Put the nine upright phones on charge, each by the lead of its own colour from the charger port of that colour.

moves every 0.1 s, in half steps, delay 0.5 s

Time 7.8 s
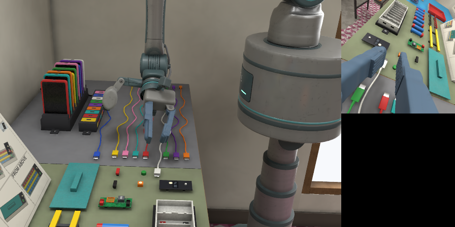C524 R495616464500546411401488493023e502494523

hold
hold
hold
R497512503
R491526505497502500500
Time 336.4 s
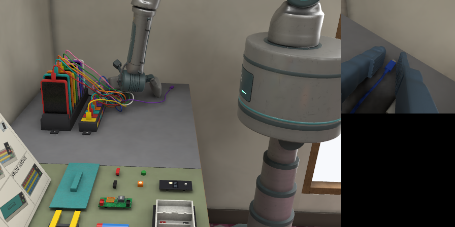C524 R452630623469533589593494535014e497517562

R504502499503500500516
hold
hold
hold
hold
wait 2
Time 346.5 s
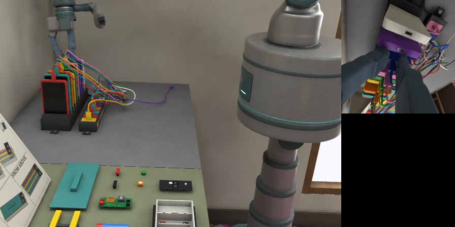C524 R420597569513595471599491514017e499504568

R558456530514502498500
R583484545520502498500
R596506553523502498500
R601518556526502498500
R600520557526502498500
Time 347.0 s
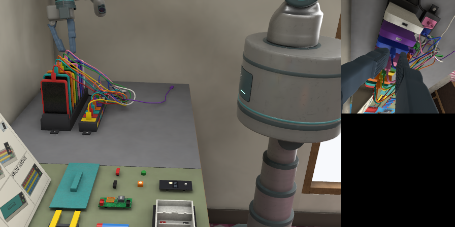C524 R422585570513595473599490513017e502493568

R600522554524502497500
R599524556526502495500
R597526557531502495500
R597532557540502496500
R597538557555506495500
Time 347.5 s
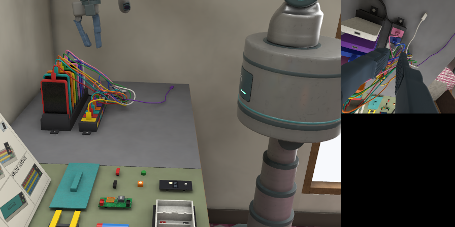C524 R445586584513599492599488508017e513469569

R594540557568508494500
R590544555575508493500
R589546557578506493500
R587546558579506494500
R584544555578506496500
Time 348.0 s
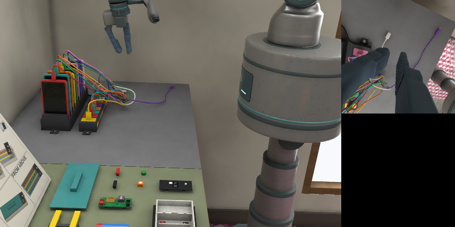C524 R467593598515597517599484502017e519461570

R576544549567506495500
R569548542554504496500
R563552535538502497500
R556554530527502499500
R544546524518502499500
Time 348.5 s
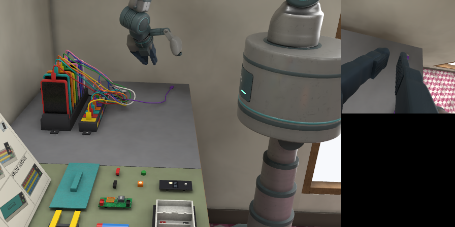C524 R492606615523562575597485483017e508476561

R535536517513502499500
R520520509
R508506503503500500500
hold
hold
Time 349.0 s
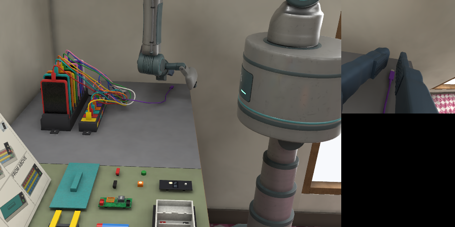C524 R506618624526537589597490476017e500498563

hold
hold
R501496499
hold
R501496499
hold
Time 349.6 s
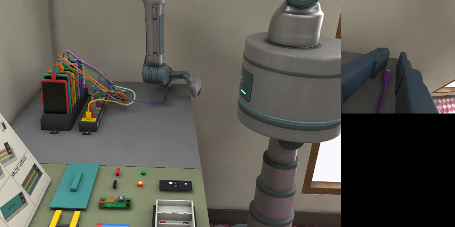C524 R509622626527532591596490475017e498507566

hold
R502512496
R502526493
R503528492
R502520496
R503514497
R501512499
R501512499
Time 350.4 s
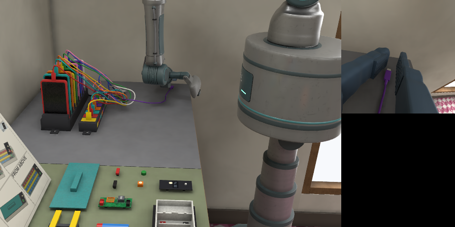C524 R509625625527532591596490475017e498509565

R501512499
R503508500
hold
hold
R501502499499500499483
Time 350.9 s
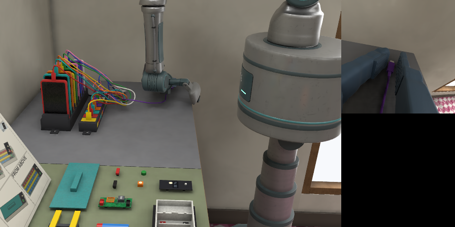C524 R509629625527532591596490475017e498514565

hold
hold
hold
hold
hold
hold
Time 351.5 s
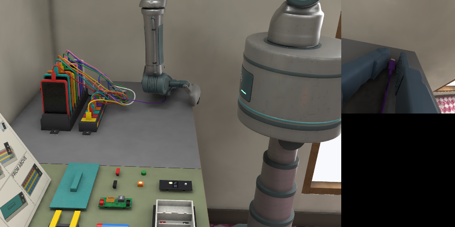C524 R509630625527532591596491475017e497515565

hold
R504472499
R503442497
R490422495494500503500
R476424489489500502500
R448430480474498502500
R426436471462496503500
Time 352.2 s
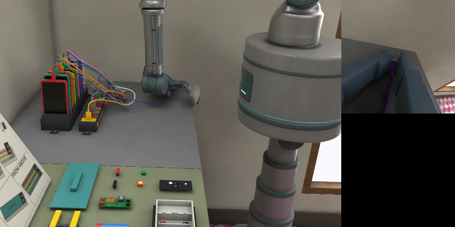C524 R509630625527532591596490475010e498514565

R412438465455494504500
R411438463453492506500
R409440464452492507500
R409440464450494505500
R409440464450494505500
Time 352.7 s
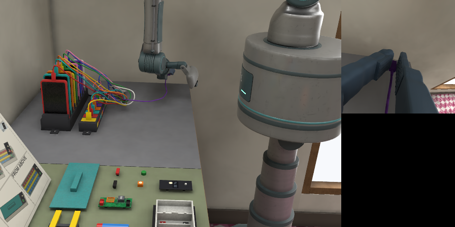C524 R504614623525541588597489477010e501494563

R409440462450494505500
R408444457450494505500
R407448453449494507500
R404454447446494507500
R406462440446494507500
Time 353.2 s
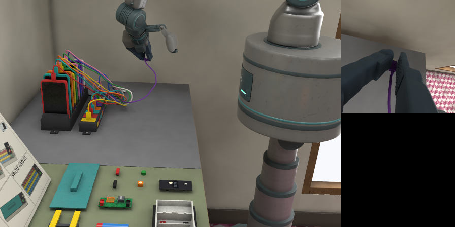C524 R478598612519577561598484490010e515465563

R406474432446492507500
R408484425445492508500
R412494421443494507500
R416500422445494505500
R423508438457496504500
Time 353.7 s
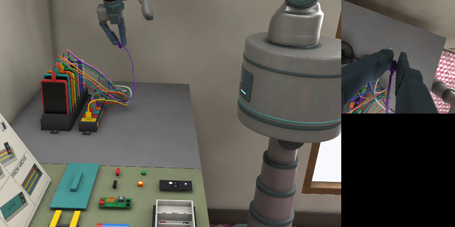C524 R454585600513597522599486502010e517463568

R429512457470498503500
R441516475
R455518487
R478514494499500501500
hold
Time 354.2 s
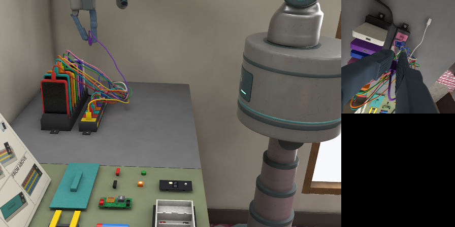C524 R431581581509597478599494514010e508481572

hold
hold
hold
hold
hold
